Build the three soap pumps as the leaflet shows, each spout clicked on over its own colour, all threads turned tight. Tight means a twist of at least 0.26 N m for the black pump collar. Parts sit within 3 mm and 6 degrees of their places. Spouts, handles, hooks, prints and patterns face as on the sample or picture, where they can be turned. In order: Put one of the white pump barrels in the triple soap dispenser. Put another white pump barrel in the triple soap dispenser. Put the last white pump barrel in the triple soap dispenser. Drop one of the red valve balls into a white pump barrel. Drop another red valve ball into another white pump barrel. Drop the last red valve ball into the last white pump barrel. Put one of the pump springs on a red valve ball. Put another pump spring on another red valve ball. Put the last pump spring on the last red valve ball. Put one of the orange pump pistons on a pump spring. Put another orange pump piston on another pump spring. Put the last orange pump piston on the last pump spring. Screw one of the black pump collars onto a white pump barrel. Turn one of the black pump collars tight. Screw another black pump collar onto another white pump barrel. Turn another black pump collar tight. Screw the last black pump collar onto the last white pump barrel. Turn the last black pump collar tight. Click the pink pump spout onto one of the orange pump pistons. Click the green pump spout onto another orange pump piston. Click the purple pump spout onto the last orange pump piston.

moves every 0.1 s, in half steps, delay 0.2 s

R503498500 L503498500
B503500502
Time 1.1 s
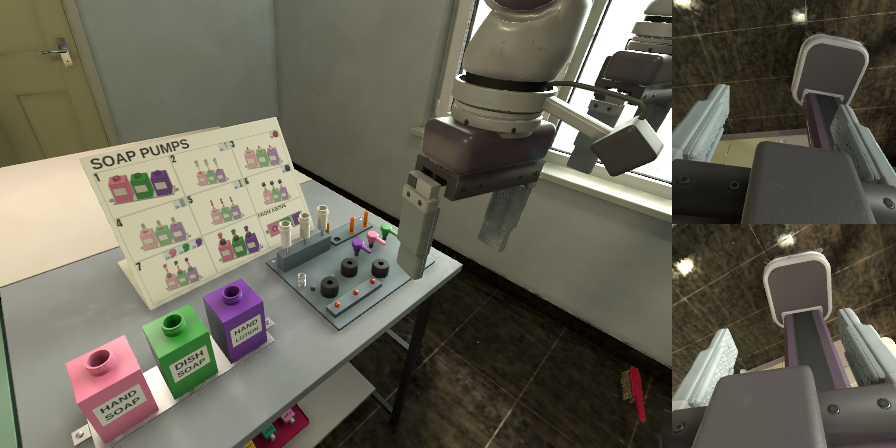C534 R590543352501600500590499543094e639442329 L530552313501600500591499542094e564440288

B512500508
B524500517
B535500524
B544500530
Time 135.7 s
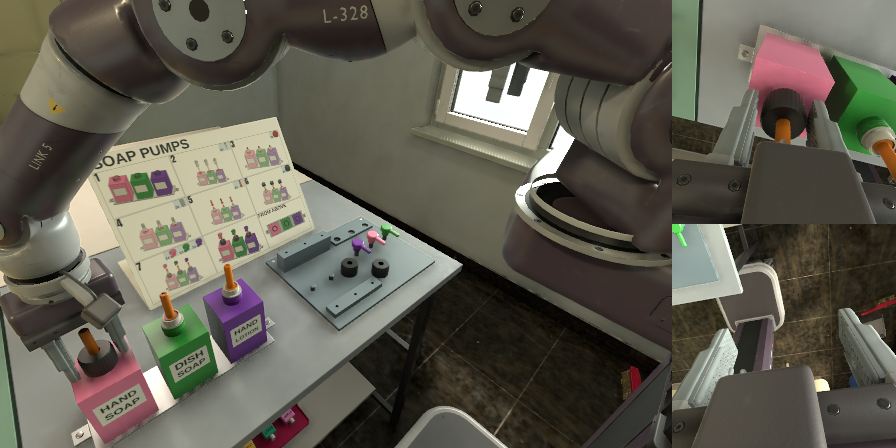C534 R594543441501600500573500568094e616437396 L426603316500600500551500586046e480502313

L503496500500586500500
L501496499500592500500
L501496499500594500500
L501496496499590501500
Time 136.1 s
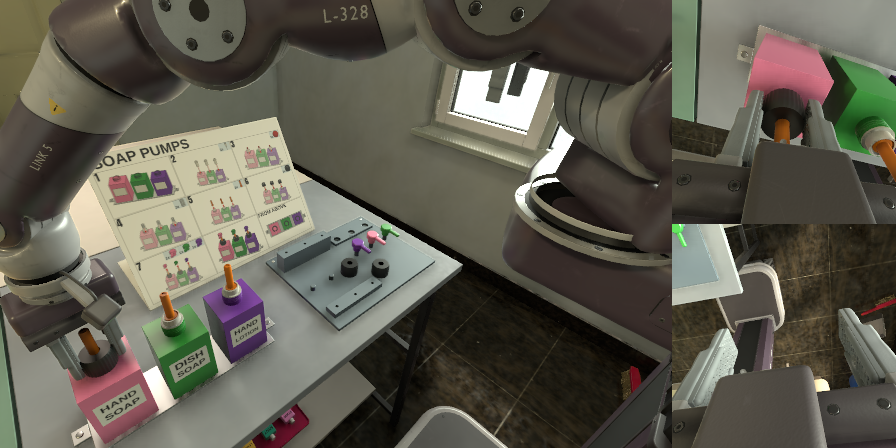C534 R594543441501600500573500568094e616437396 L426603316500600500573500569037e480502313

L500498497499572501500
L499498499499550501500
L499498499500528500500
hold
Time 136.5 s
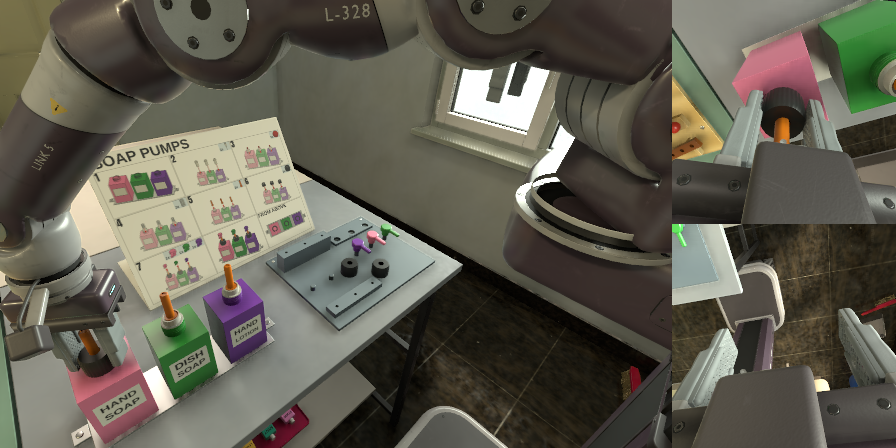C534 R594543441501600500573500568094e616437396 L426603316500600500600500508038e480502313

hold
L498498496499516501492
L498498496499528501500
L497498497499520501500
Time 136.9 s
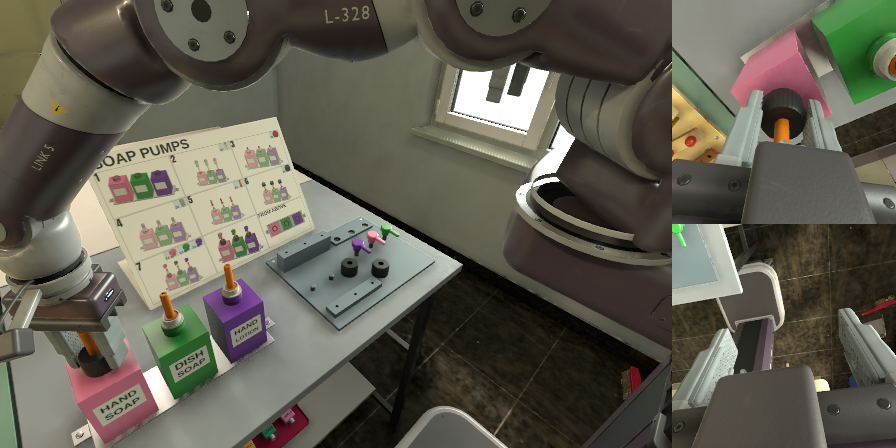C534 R594543442501600500573500568094e616437397 L426603316501600501600499501038e480502313

L497498500500508500504
hold
hold
L497498500500502503500
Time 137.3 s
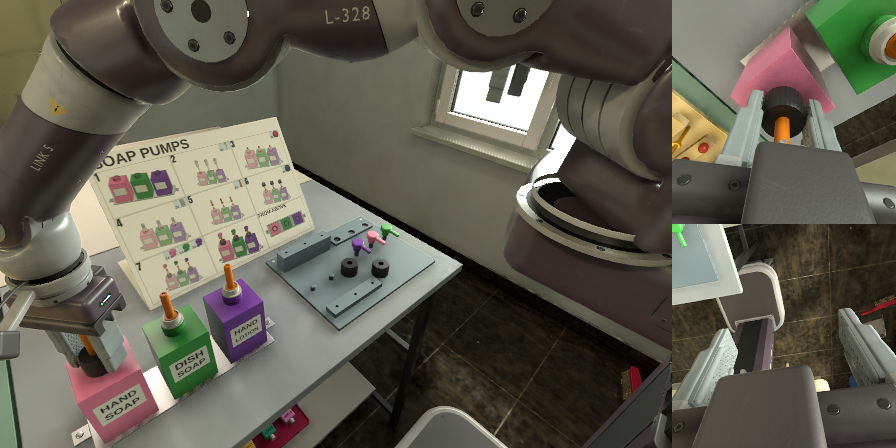C534 R594543441501600500573500568094e616437397 L426603316501600500599499488037e480502313

hold
hold
L497498500500532500490
L497498500500558500500
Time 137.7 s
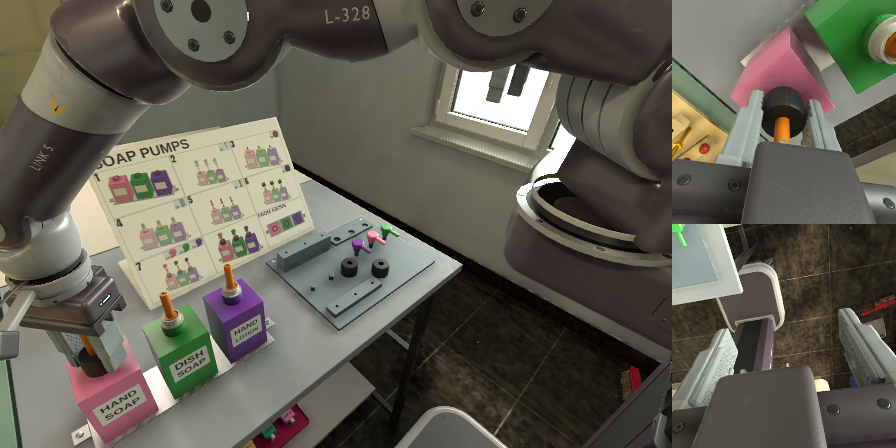C534 R594543441501600500573500568094e616437397 L426603316501600500599499487037e480502313

L497498500500542503500
L496498499500518503500
hold
hold
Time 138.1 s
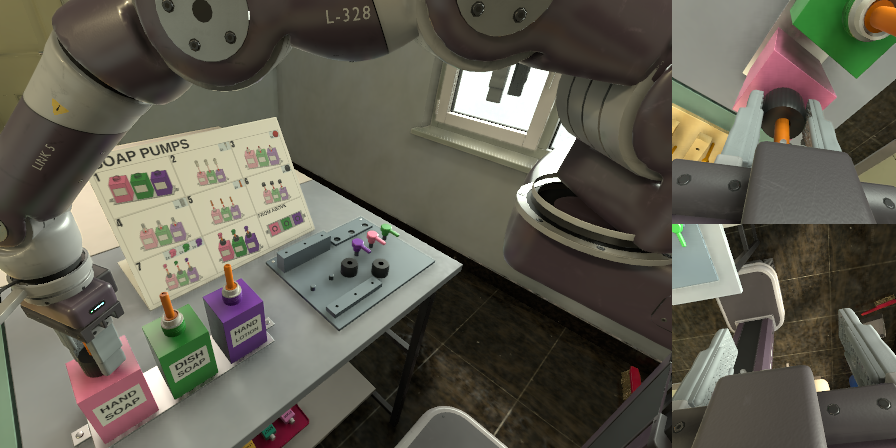C534 R594543441501600500573500568094e616437397 L426603316500600500593500462037e480502313

hold
hold
L501498499500500500500
hold
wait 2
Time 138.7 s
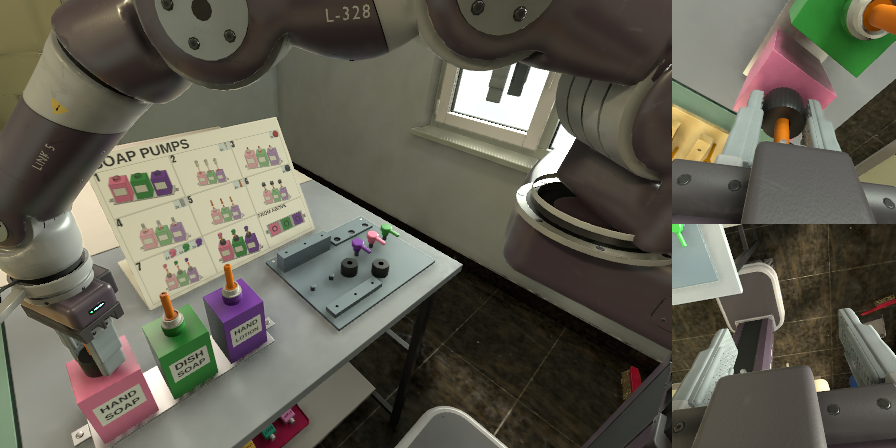C534 R594543441501600500573500568094e616437397 L426603316500600500592500462037e480502313

L503498500
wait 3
L503498500500500500510
hold
hold
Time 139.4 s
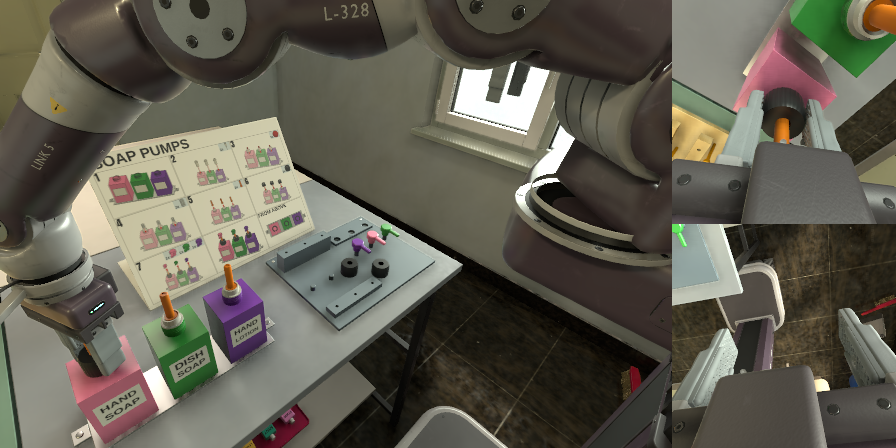C534 R594543441501600500573500568094e616437396 L426603316500600500592500462038e480502313

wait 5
L503496500500504500500
hold
L503496500501502501500
hold
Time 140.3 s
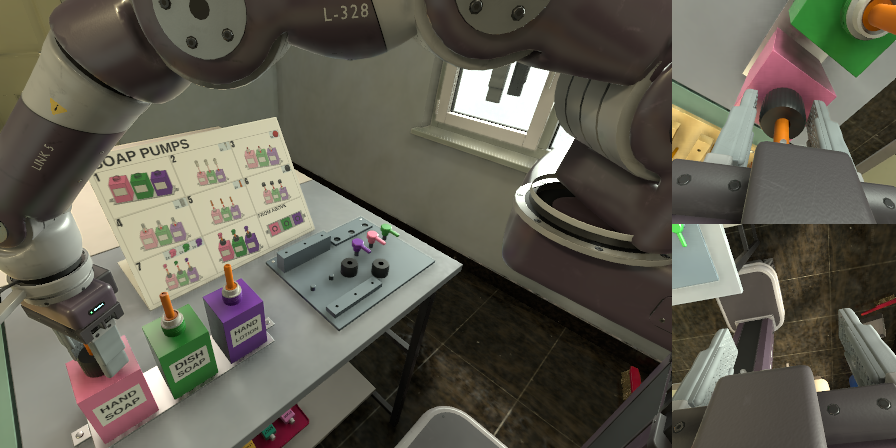C534 R594543441501600500573500568094e616437396 L426603316501600500592499461047e480502313

hold
L501492501
L500470500
L499444499
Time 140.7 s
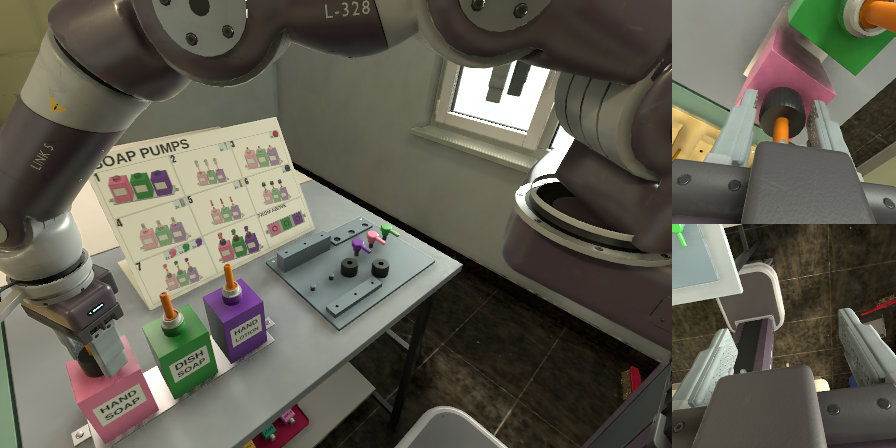C534 R594543441501600500573500568094e616437396 L426603316500600501592500460047e481501313

L500428500
L506426502
L521440516499490499500
L539458534499478499506
